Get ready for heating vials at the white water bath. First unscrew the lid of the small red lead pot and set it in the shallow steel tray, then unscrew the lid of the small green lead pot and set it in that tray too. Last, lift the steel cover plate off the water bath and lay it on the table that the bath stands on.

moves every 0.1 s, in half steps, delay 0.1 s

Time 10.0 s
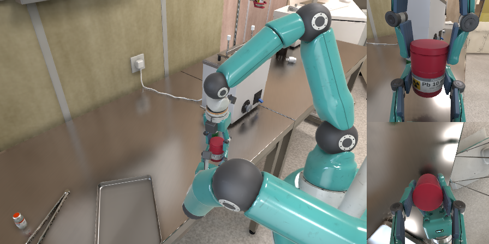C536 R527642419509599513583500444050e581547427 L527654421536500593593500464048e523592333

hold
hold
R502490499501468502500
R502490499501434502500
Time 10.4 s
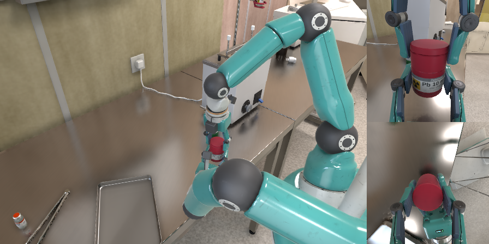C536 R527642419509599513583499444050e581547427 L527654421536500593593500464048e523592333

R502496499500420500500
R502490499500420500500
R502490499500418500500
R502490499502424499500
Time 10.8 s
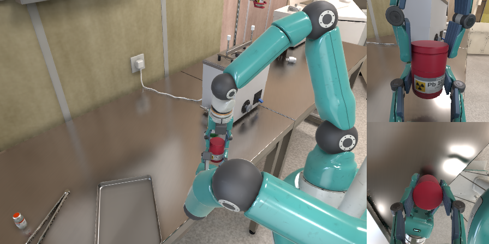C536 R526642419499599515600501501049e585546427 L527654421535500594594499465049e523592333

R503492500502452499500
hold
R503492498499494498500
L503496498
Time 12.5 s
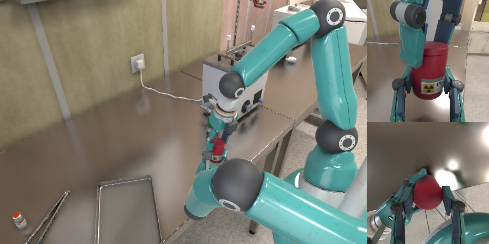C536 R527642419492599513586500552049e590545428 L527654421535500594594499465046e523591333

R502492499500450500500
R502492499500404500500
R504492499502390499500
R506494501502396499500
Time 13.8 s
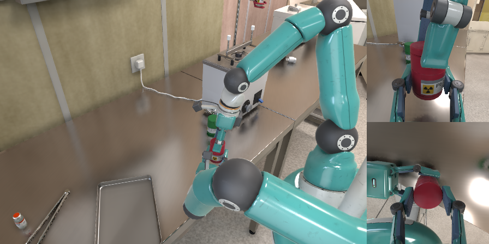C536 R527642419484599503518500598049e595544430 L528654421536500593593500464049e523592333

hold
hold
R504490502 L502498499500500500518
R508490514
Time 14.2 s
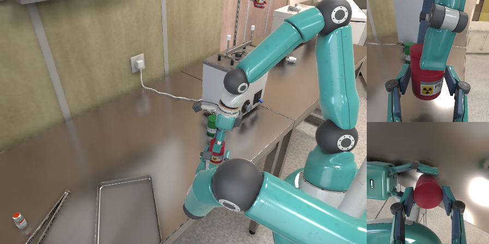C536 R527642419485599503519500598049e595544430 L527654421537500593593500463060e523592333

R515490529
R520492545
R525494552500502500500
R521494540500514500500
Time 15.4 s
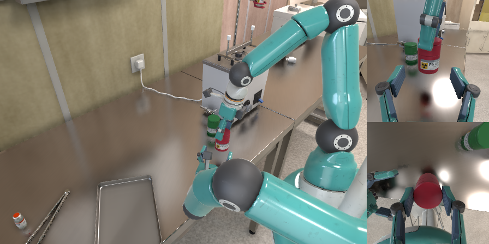C536 R534643435487599509556500583049e601544433 L527654420537500593593500463078e523592333

R511496514500536500500
R509496515500536500500
R511496514500536500500
R510496513500536500500
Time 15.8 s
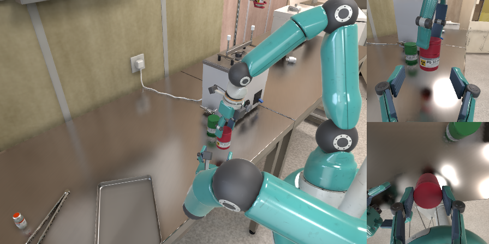C536 R535644438490599512577500564049e600545433 L527654420537500593593500463078e523592333

R509496511500536500500
R509498511501536502500
R509502508501534502500
R509514508500528500500
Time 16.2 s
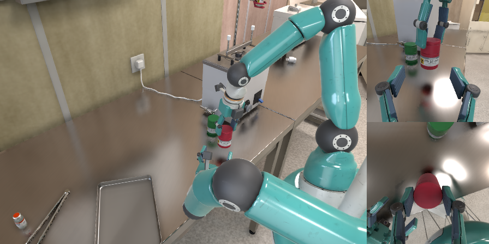C536 R537645442494599515593500537049e599545434 L527654420537500593593500463078e523592333

R507528509500518500500
R505534506500508500500
R503530500500502500500
R503522498
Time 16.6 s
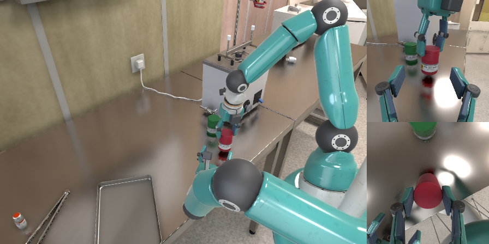C536 R538652444496599515597500523049e595547436 L527654421536500593593500464078e523592333

R503514498
R503504498
L501498502
hold
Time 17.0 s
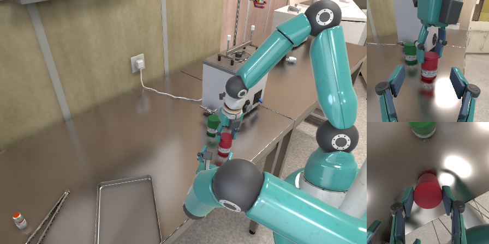C536 R538656444496599516597500523049e592548437 L528654420537500593593500463078e523592333

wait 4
L498498501
hold
hold
hold
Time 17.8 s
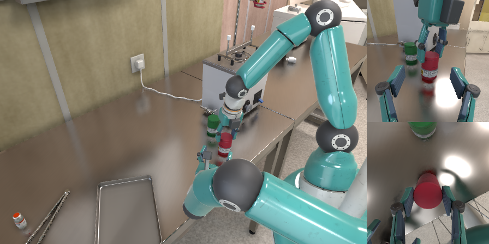C536 R538656444496599516597500523049e592548436 L527654421537500593593500463078e523592333

R503504498499466498500
R503504498499432498500
R504504499499418498500
R504504499499416498500
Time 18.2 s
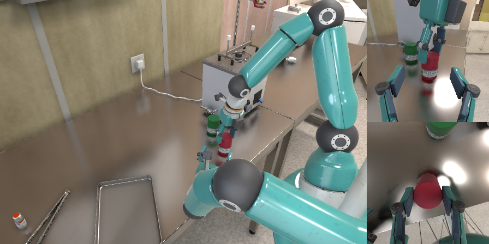C536 R538656444491599514585500552049e594547437 L527654421537500593593500463078e523592333

R504504499500416497500
R504504499502416499500
R504504499502416499500
R504504499500418497500
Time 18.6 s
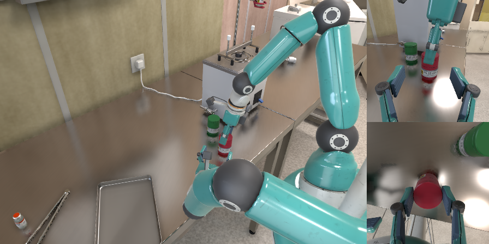C536 R538656444485599507546500589049e597547437 L527654421537500593593500463078e523592333

R506504501500418497500
R506502501500422497500
R504494499502450499500
R504484499
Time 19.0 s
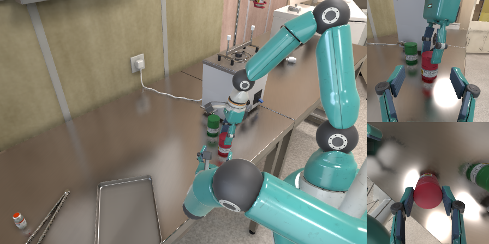C536 R538656444484599498489500599049e598547438 L527654421537500593593500463078e523592333

R504468499500496500500
R503458500
R502462499 L502496499
R500476500
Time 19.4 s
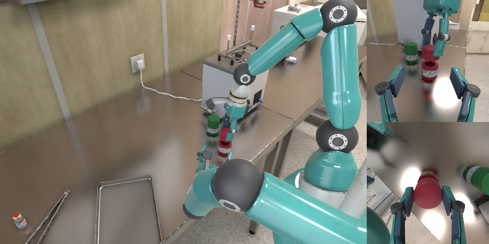C536 R539650444484599497481500598049e602546436 L527654421537500593593500463078e523592333

R500488500
hold
R502494499
hold
R502492499
R502480499500504500500
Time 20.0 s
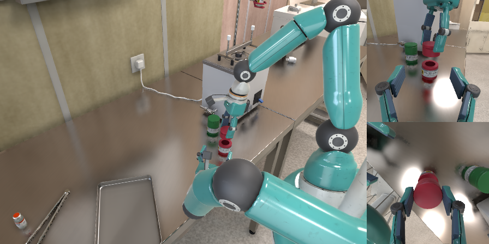C536 R539648444485599497481500598049e603545435 L527654421537500593593500463078e523592333

R499460498500510500500
R491440492500518500500
R478432479500524500500
R454454457500528500500
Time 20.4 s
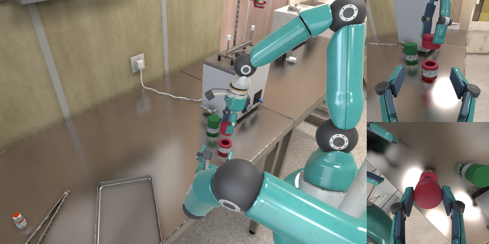C536 R538641443484599498488500599049e607544434 L527654421537500593593500463078e523592333

R429484438500530500500
R419502428500528500500
R418506427498528501500
R420506426500528503500
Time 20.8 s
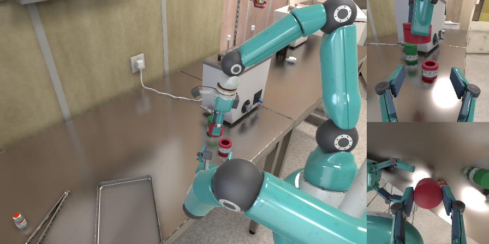C536 R524636431485599502509499600049e597545433 L527654421536500593593500464078e523592333

R421506427500528503500
R420506426498528501500
R420506426498528501500
R421506427498528501500
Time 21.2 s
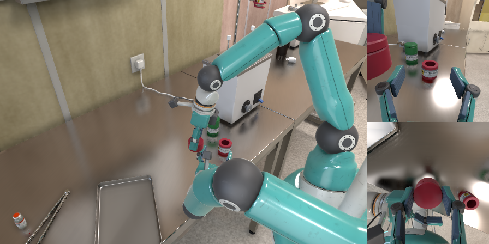C536 R506638415486599505530499595049e578549427 L527654421536500593593500464078e523592333

R421504427500528503500
R421504427500528503500
R421506427498528501500
R421506427498528501500
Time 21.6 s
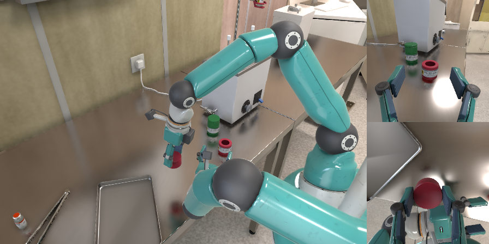C536 R488640400487599508550500587049e560556416 L527654421536500593593500464078e523592333

R419504428501528502500
R422504429501526502500
R426506434500526503500
R436526443500522503500
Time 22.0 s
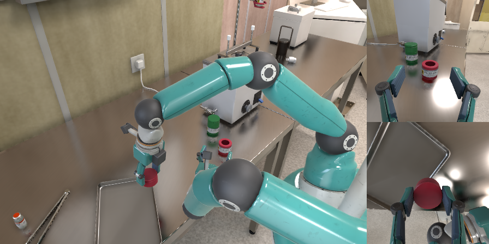C536 R473642386489599511565499576049e544571401 L527654421536500593593500464078e523592333

R446554453500518503500
R465574471500510503500
R484578489
R496560501
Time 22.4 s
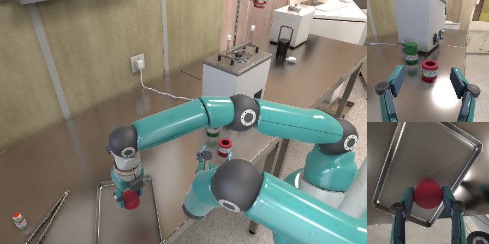C536 R459655374491599512576499565049e533592389 L527654421536500593593500464078e523592333

R500540503
R500520500
R500510500500500500512
R501500502
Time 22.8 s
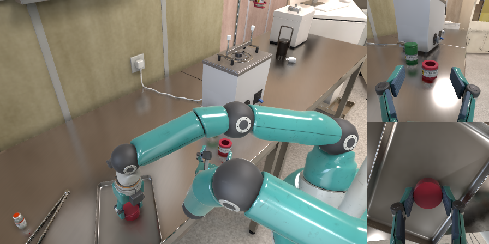C536 R458666374490599512576500565049e532596389 L527654421537500593593500463078e523592333

hold
hold
hold
hold
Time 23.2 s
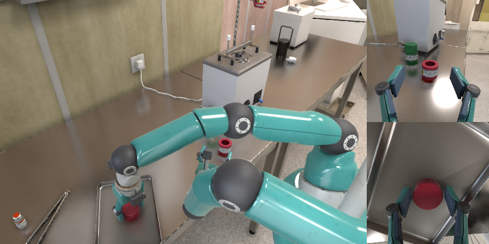C536 R458666374490599512576500565061e532597389 L527654421537500593593500463078e523592333

hold
hold
R502480499
R503460500498502501500
R503436500498510501500
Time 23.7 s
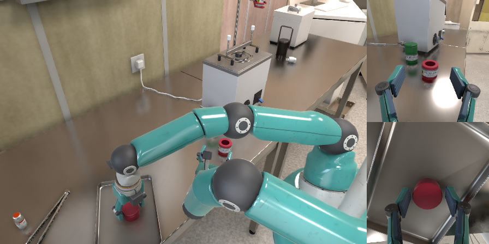C536 R458665374490599512576500565061e532596389 L527654421537500593593500463078e523592333

R505422504500518500513
R513422513500526500500
R525438529500534500500
R540460555502536499500
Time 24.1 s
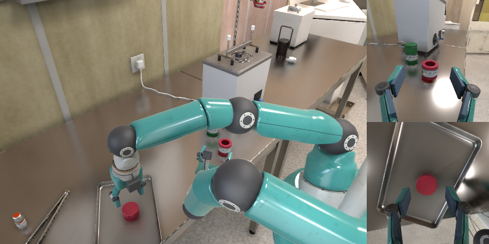C536 R459650375491599513584500555062e533591389 L527654421537500593593500463078e523592333

R553476575502536499500
R562488586500536500500
R563494588500536500500
R563496588500536500500
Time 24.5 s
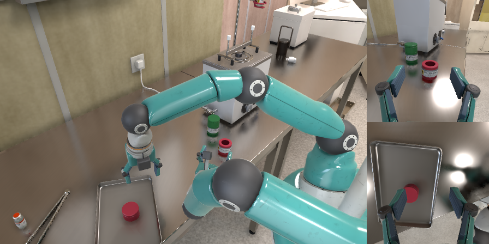C536 R468645387495599515594500533074e541575402 L527654421537500593593500463078e523592333

R562496586500538500500
R563496588499538498500
R563496588500536497500
R562494586502536499500
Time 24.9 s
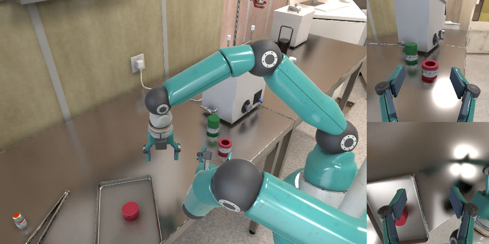C536 R483645409499599515600501502074e551565416 L527654421537500593593500463078e523592333

R560494587500538500500
R561496589500538500500
R562496586502536499500
R562496586502536499500
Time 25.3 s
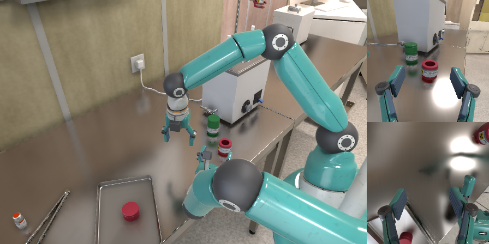C536 R497644428503599515596501474074e561559427 L527654421537500593593500463078e523592333

R562496586499538498500
R560496587499538498500
R560494587502536499500
R562494586502536499500
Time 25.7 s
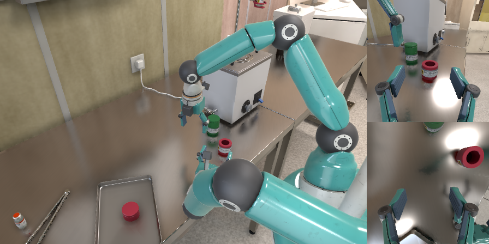C536 R510644447508599512585500448074e571556436 L527654421537500593593500463078e523592333

R561494585502536499500
R556496578502534499500
R548498569500530500500
R536496550500522500500
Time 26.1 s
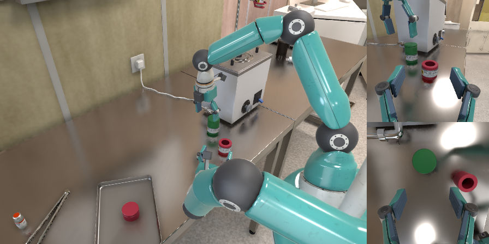C536 R523644465511599510568500427074e580555442 L527654421537500593593500463078e523592333

R524496534502514499500
R512496516
hold
hold
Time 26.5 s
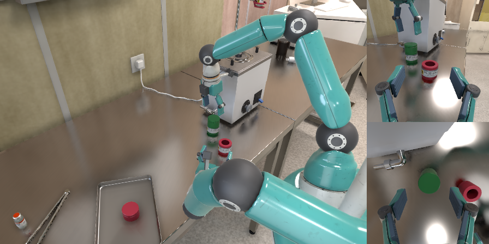C536 R529643473513599509559500419074e583555445 L527654421537500593593500463078e523592333

R500498500
hold
hold
R502512499
R503530500
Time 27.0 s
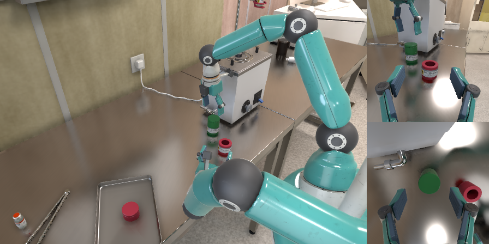C536 R529644474513599509559500420074e582555445 L527654421537500593593500463078e523592333

R503544500
R503548500
R501542502
R502532499500500500460
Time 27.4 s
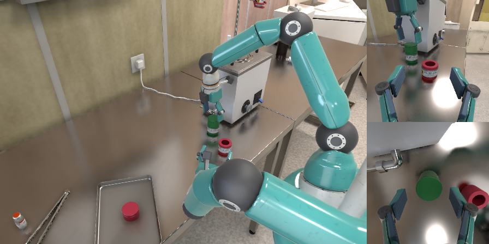C536 R529652474513599509559500420074e580558447 L527654421537500593593500463078e523592333

R502518499501500502460
R501506502501500502460
R501500502500500500460
R502498499500500500460
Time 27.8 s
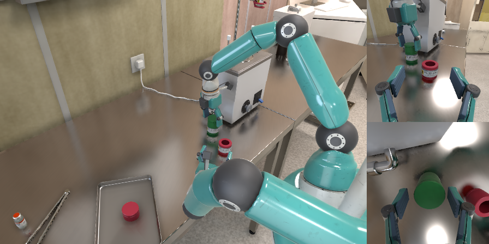C536 R529658474513599510559500420063e578559448 L527654421537500593593500463078e523592333

R500498500500500500460
R500498500500500500490
R500498500501500502490
R500498500498500501490
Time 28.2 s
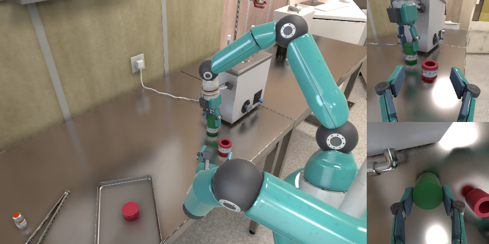C536 R529658474513599509559500419049e578560448 L527654421537500593593500463078e523592333

hold
hold
R500482500500500500500
R502462499
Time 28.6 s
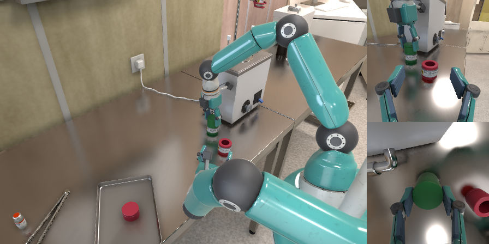C536 R529658474513599509559500419049e578560448 L527654421537500593593500463078e523592333

R503432498
R503408490
R502416480501490502500
R502440470500480500500
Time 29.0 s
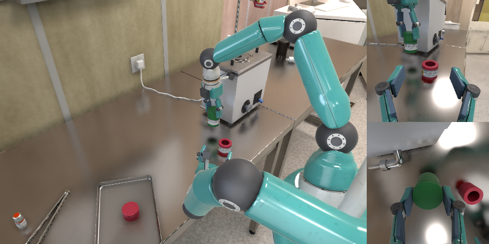C536 R529644472512599509560500420049e582556445 L527654421537500593593500463078e523592333

R503466462500472500500
R502478460500466500500
R504488456502464499500
R504492454500464500500
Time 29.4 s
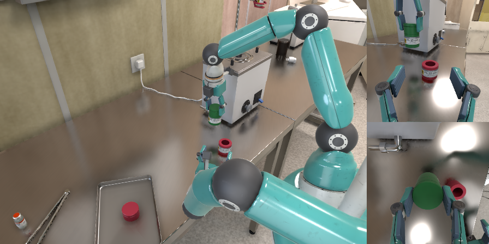C536 R530639465510599512576500436049e587551441 L527654421537500593593500463078e523592333

R505494451500464500500
R503492452500466500500
R505492451500466500500
R505494451500464500500
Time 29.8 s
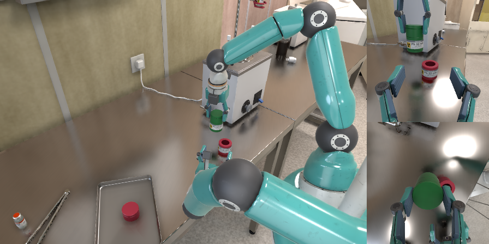C536 R530640454507599514591500458049e589549437 L527654421537500593593500463078e523592333

R505494451500464500500
R503492452500464500500
R503492452500466500500
R505494451500466500500
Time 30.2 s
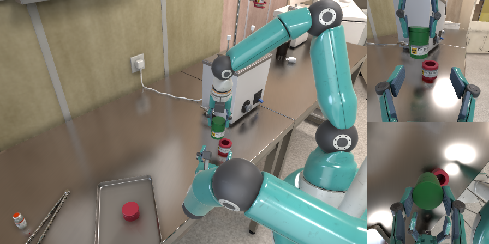C536 R531640444502599516599500485049e592547434 L527654421537500593593500463078e523592333

R503494452500464500500
R500494452500466500500
R497496454500472500500
R496498452500478500500
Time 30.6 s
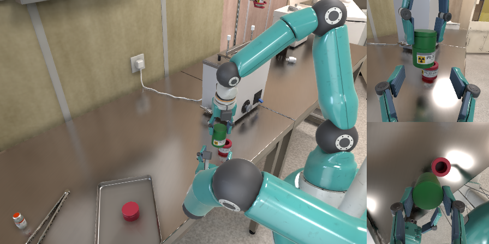C536 R530641433498599516599500510049e593545432 L527654421537500593593500463078e523592333

R491498449
R487500444
R486498453500500500500
R491498466 L502498499500500500460
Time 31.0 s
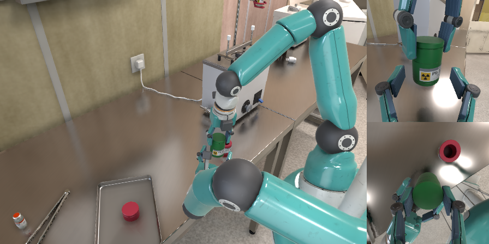C536 R528642422497599516598500518049e589545429 L527654421537500593593500463078e523592333

R497494482 L503498500500500500460
L503496500500500500460
L502496499500500500460
L502496499500500500460
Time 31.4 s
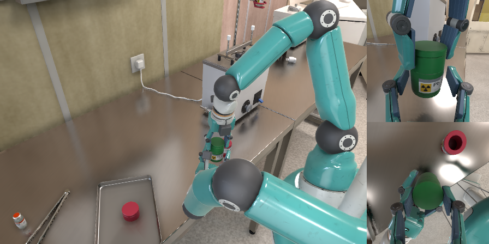C536 R527643419497599515598500518049e586546428 L527654421537500593593500463059e523592333

L502498499500500500460
L504496499501500502490
L504498499501500502490
L504496499500500500490
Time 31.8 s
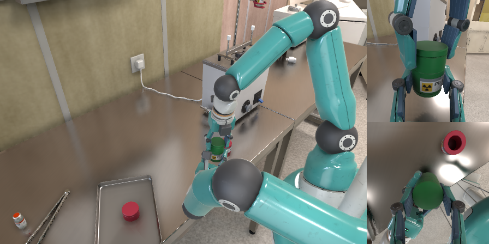C536 R527643419498599515598500518049e586546428 L527654421536500593593500464046e523592333

hold
hold
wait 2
R500492500501490502500
R500492500501474502500
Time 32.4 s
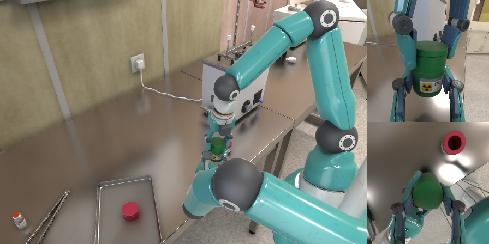C536 R527643419498599515598499518049e586546428 L527654421536500593593499464046e523592333

R502490499500440500500
R502492499500408500500 L504496499
R502492499498390501500
R500492500500394500500
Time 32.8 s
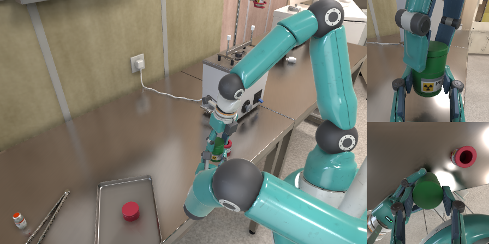C536 R527643419491599512578500563048e589545428 L527654421534500594594499466046e523592333

R499492498501432502500
R499492498
hold
hold
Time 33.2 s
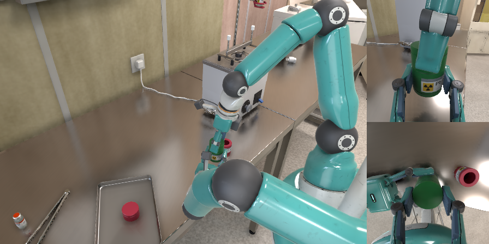C536 R527643419487599508547499588048e593545430 L527654421536500593593499464046e523592333

L506496501501502502514
hold
hold
hold
hold
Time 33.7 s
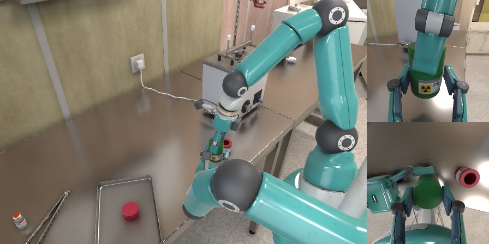C536 R527643419486599508547500588048e592545430 L527654421537499593593500463059e523592333

L502496499
R505488506 L502496499500500500518
R510484520
R515480536
